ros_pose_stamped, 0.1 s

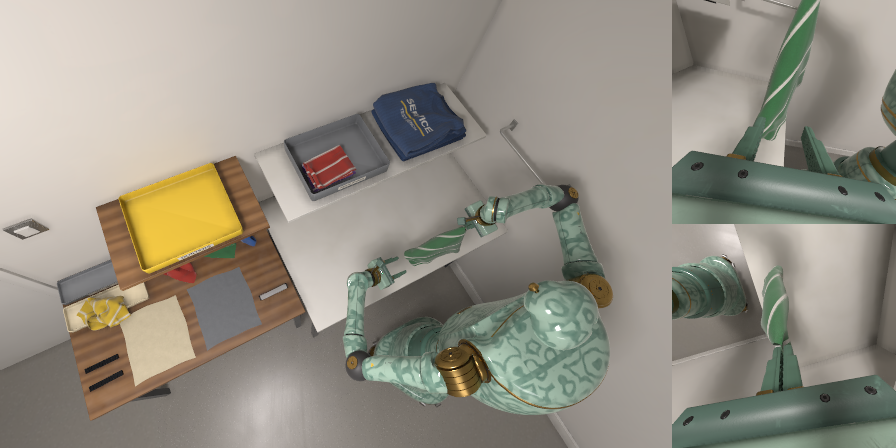R 394 -126 1218, 14 -10 -98, 99 0 14, 2. L 404 110 1018, -1 -95 -31, -100 1 0, 51. Base. Camera 210 603 2344, 32 -24 -92, -45 -89 7
right_pose: {position: {x: 0.3939, y: -0.1262, z: 1.2178}, orientation: {x: 0.707, y: 0.701, z: 0.012, w: 0.086}}
right_gripper: {position: 0.0019}
left_pose: {position: {x: 0.4042, y: 0.1101, z: 1.0178}, orientation: {x: 0.569, y: -0.574, z: 0.413, w: 0.419}}
left_gripper: {position: 0.0507}
base: {forward: 0.0000, left: 0.0000, turn_left: 0.000}

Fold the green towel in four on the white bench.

right_pose: {position: {x: 0.3942, y: -0.1262, z: 1.2178}, orientation: {x: 0.708, y: 0.701, z: 0.012, w: 0.086}}
right_gripper: {position: 0.0029}
left_pose: {position: {x: 0.4045, y: 0.1102, z: 1.0178}, orientation: {x: 0.570, y: -0.575, z: 0.412, w: 0.418}}
base: {forward: 0.0003, left: 0.0000, turn_left: 0.000}
